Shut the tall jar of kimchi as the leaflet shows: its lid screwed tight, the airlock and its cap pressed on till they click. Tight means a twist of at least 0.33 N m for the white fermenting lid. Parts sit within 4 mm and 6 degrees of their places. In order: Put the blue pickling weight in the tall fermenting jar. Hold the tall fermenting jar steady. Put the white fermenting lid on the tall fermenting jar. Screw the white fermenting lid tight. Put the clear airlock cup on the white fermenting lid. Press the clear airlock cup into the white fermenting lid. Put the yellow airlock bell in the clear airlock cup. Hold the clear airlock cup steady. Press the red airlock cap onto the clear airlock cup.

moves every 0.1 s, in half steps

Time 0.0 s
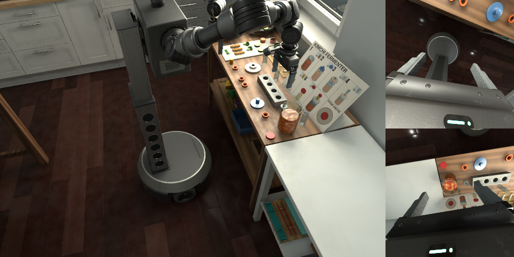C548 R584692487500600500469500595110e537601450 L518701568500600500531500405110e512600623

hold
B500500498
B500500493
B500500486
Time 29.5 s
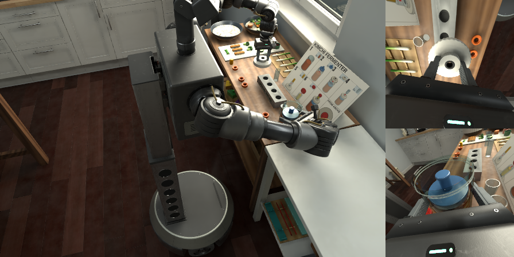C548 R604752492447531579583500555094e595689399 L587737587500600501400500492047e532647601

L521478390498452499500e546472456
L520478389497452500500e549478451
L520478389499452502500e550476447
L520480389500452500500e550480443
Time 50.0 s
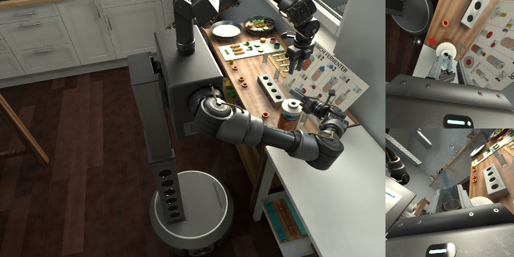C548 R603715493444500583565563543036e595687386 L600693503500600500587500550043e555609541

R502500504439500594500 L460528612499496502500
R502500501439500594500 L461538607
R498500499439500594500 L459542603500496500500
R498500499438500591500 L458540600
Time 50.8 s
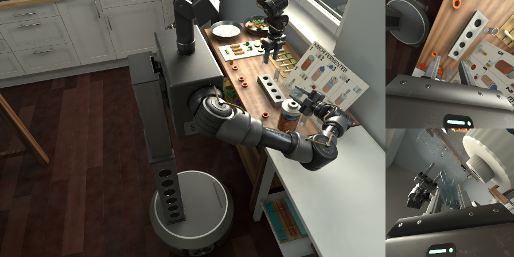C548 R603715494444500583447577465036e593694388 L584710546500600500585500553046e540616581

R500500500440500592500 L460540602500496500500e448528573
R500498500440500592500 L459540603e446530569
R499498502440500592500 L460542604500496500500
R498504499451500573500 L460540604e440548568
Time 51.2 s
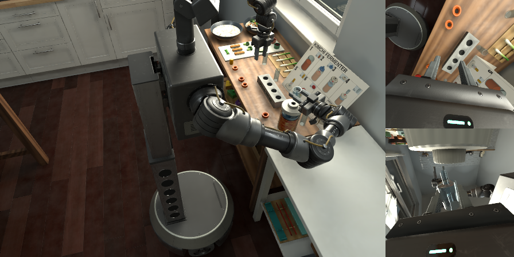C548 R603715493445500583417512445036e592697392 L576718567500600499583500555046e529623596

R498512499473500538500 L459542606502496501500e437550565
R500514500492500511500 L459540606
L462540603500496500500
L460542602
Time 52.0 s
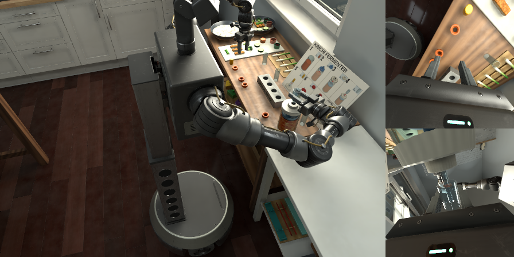C548 R603717494445500583417499445036e592698393 L559735610500600500581500559046e504640614

L462542603500496500500
L461548600500496500500
L463554597e475542511
L467566585503498500500
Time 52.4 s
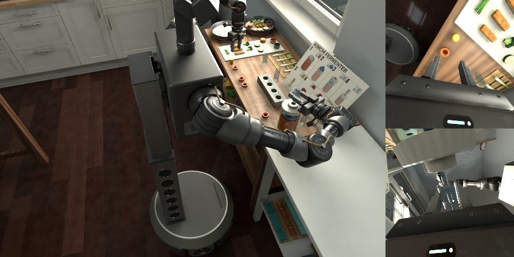C548 R603717493445500583417499445036e592698393 L551745630500600499580501560046e498649617

L473578569503496500500
L483578544
L493566520500498500500e514542498
L500542503
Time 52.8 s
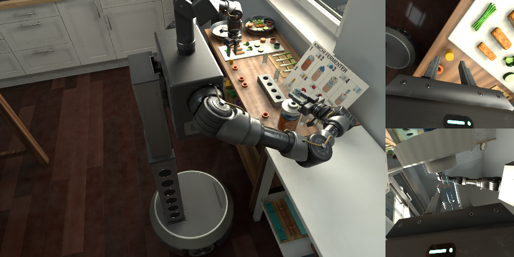C548 R603717494445500583417499445036e592698393 L548760638499600499579501562046e499658617

hold
L501502498
hold
hold
hold
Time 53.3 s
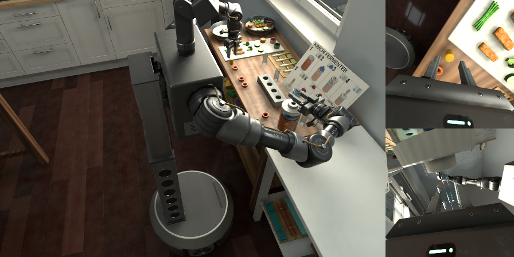C548 R603717493445500583417500445036e592698393 L548761638500600500579500562046e500660617

R498504499
R498508499
R500512497
R501512498
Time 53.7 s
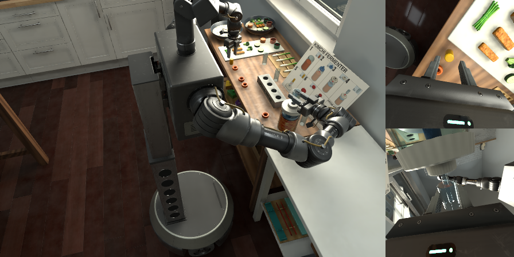C548 R603719493445500583417499445036e591698393 L548761638500600500579500562046e500660617

R500512500
R500510500
R498512499
R498510499
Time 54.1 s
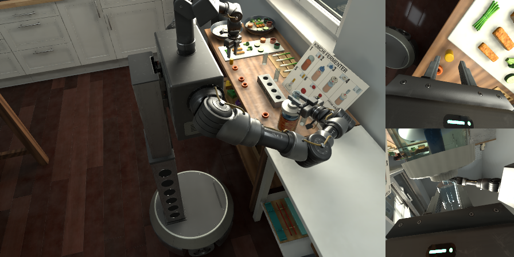C548 R603721493445500583417500445036e591699394 L548761638500600500579500562046e500660617

R498512499
R500512500
R500512500
R500510500
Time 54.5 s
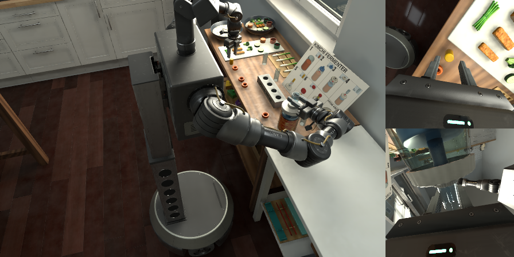C548 R603723493445500583417499445036e591699395 L548761638500600500579500562046e500660617

R498510499
R498514499
R498518499
R500522500
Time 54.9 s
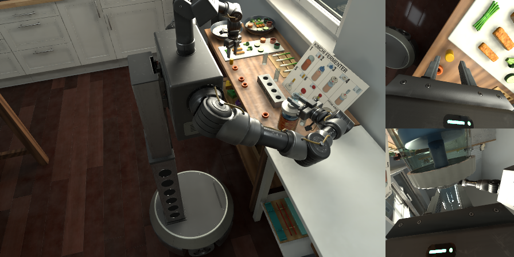C548 R603724493445500583417501445036e591699396 L548761638500600500579500562046e500660617

R500528500
R500532500497500500500
R504502501500500500500
R503502500497500500500
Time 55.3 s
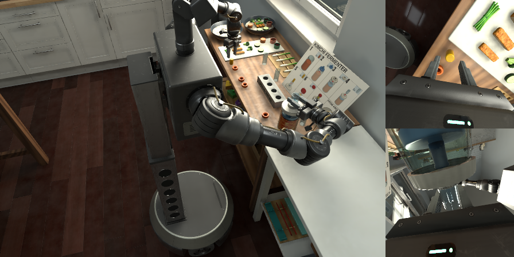C548 R603724493444499583417501444036e591699396 L548761638500600500579500562046e500660617

hold
hold
hold
hold
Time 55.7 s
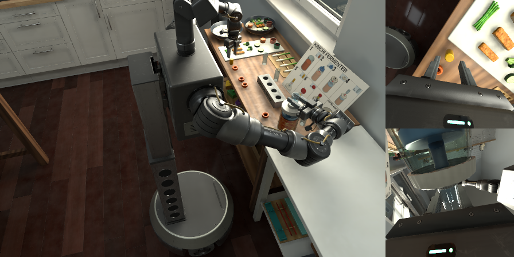C548 R603724493444500583417501444036e591699396 L548761638500600500579500562046e500660617

R500498500
R498496499
hold
hold
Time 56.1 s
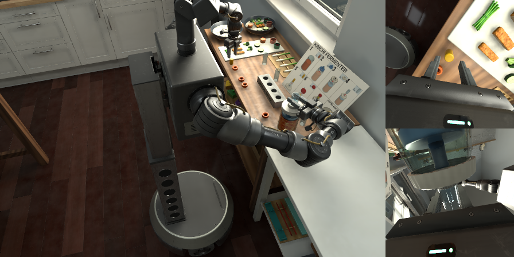C548 R603724493444500583417501444036e591699395 L548761638500600500579500562046e500660617

hold
hold
R500496500497500500524 L498516499
L498532499
L497538500
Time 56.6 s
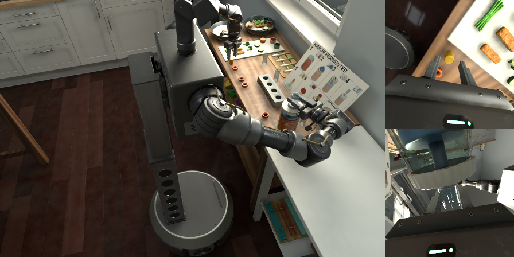C548 R603723493444500583417500444044e591699396 L548765638500600500579501562046e501661617

L497530500
L498518499
R500502497
hold
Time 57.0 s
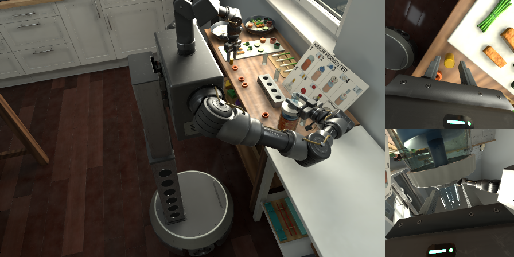C548 R603723493444500583417500444060e591699395 L548768638500600500579500562046e502664616

L500500500500500500470
hold
hold
hold
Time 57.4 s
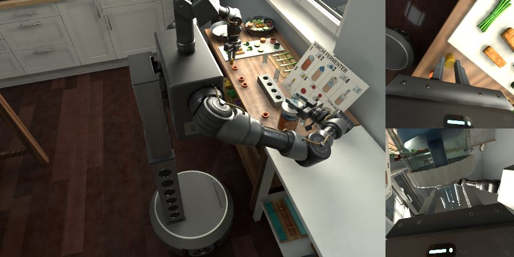C548 R603723493444501583417500444060e591699395 L548768638500600500579501562024e502664616

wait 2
R502500497 L500496500
R513498482 L500474500500502500500
R525496461 L501448498500506500500
R540496437 L503418492500508500500
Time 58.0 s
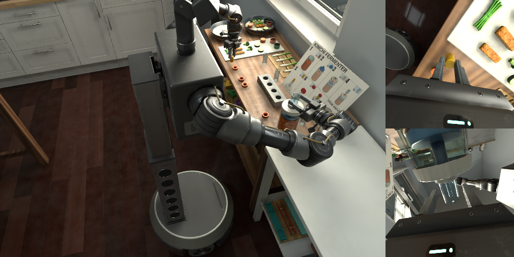C548 R606723488444500583417500444060e592697394 L548762638500600500580500560024e500661617

R550496423 L506398482500510500500
R555494416 L513396460500512500500
R553494422 L520406441499514502500
R542496437 L529422420499514502500
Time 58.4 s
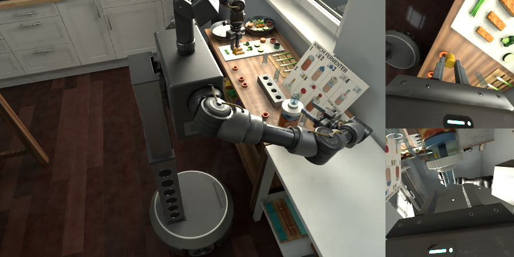C548 R617722472445500583417500445060e596688391 L551742629500600500585500553024e496652618

R528498456 L536438408499512502500e520466492
R513500478 L540452398499512502500e533468489
R505500493 L541462394499512502500e542474486
L542468392500512500500e551468480
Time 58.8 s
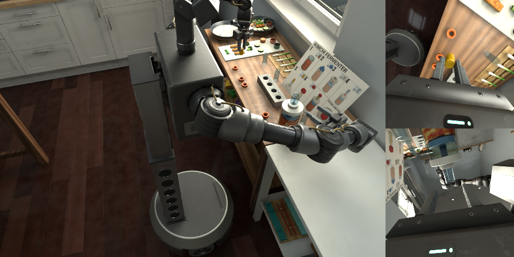C548 R620722468444500583417500444060e596685391 L560732608500600500589500545024e501646616

L539470393500512500500e558460473
L539470393500512500500e561462470
L539470393497512500500
L540468391497512500500
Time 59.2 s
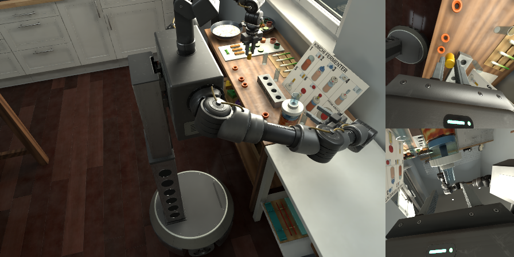C548 R620722468444500583417500444060e596685391 L568726587500600500593500538024e514639610

L541470394500512500500e568456453
L541470394500514500500e572452443
L541468394500514500500e569460441
L540468391498512499500e567474440
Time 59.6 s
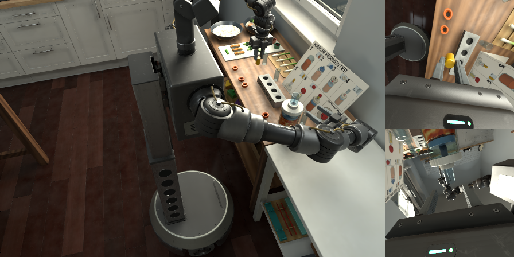C548 R620722468444500583417500444060e596685391 L576720565500600501596500529024e528630599

L539470393498512499500e565476436
L541470394497512500500e564476430
L541470394499512502500e562474423
L541468394500512500500e558474418
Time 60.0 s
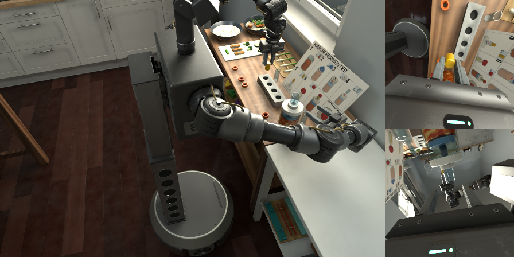C548 R620722468444500583417500444060e596685391 L585714543499600500598501521024e541625585

L540468391501512498500e550460408
L540468391500514500500e545458402
L539468393500514500500
L541468394498512499500
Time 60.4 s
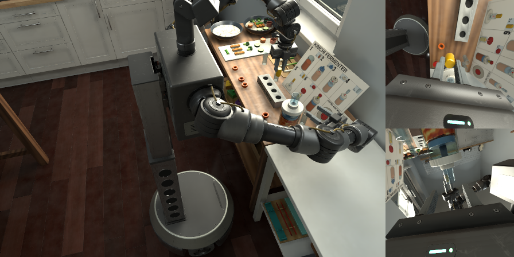C548 R620722468444500583417500444060e596685391 L593707521499600500599501511024e551618566

L541470394498512499500
L540474396498512499500
L539478393500512500500
L538492397500512500500
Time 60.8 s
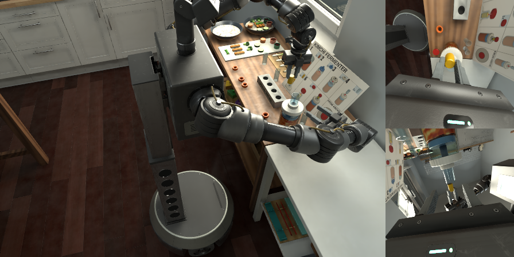C548 R620722468444500583417500444060e596685391 L601702500499600500600501503024e558616545

L534508407500512500500
L524526439498510499500
L511536474500506497500
L503526500
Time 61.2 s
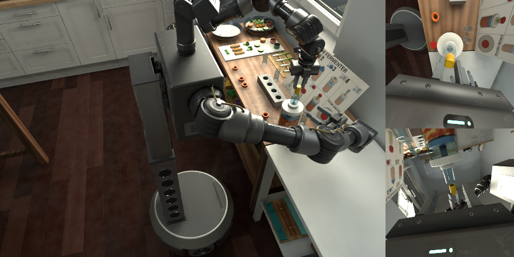C548 R620722468444500583417500445060e596685391 L606707488500600500600500497024e562620531

L498512503
L499500502
hold
hold
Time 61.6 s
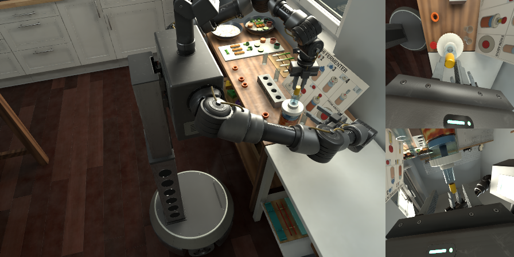C548 R620722468444500583417500444060e596685391 L605708489500600500600500497024e562621531

hold
L500512503
L500524503
L502536501
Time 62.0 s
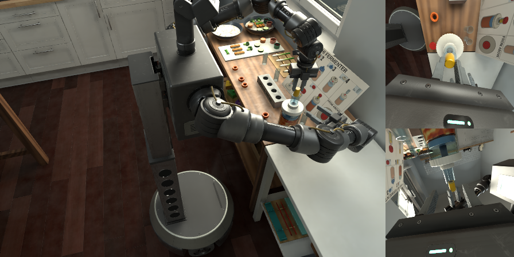C548 R620722468444501583417500444060e596685391 L606711489500600500600500497024e563623531

L500540500
L500536500
L499524502
L499512502
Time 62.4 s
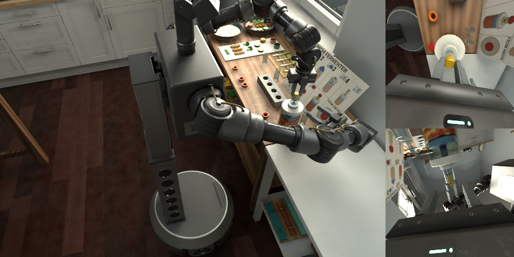C548 R620722468444500583417500444060e596685391 L606718489500600500600500497024e564627531

hold
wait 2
L500500500500500500510
L500500500500500500509
hold
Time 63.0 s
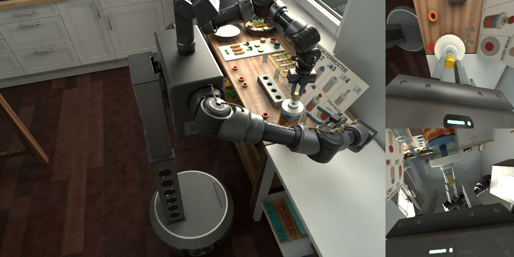C548 R620722468444500583417500444060e596685391 L606718489500600500600500497028e565627531

hold
L500488500500504500500
L500466500503512500500
L496436499506520499535
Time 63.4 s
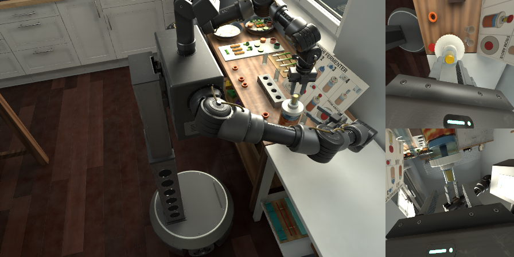C548 R620722468444500583417500444060e597685391 L606715489500600501600500494033e564625531

L487412494507528497500
L472436485508534496500
L452502474508536496500
L443564470508536499500
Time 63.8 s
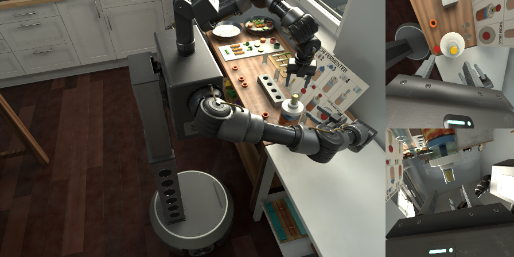C548 R619722468444500583417500444060e596685391 L601704486504600505596498472068e560615528

L445592471508536499500
L452600474510536497500
L454602475508536496500
L459604476508536496500e517552458
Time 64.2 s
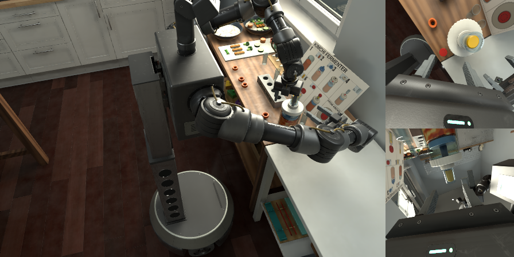C548 R620722468444500583417500444060e597685391 L591724481507599510586499448068e564624522

L463604479507534497500e517562458
L470608484507526497500e521584471
L475610487e524612487
L484610491500504500500e520630502
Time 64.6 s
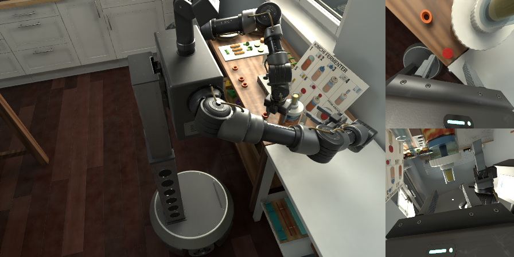C548 R620722468445500583417500445060e596685391 L584746477511598513575500434068e568641516

Re499500502 L491606496e513624506
L494592498e504594498
L496568499e500568497
L498540499e498540499
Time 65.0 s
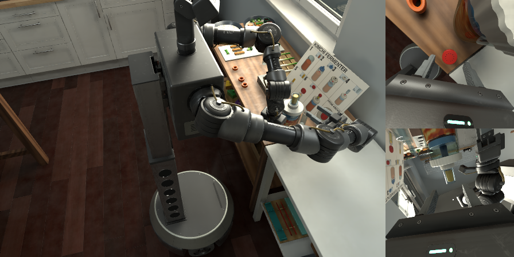C548 R620722468444500583417500444060e597685391 L583765476511599513575500433068e569662516

L500518500e499522504
hold
hold
hold
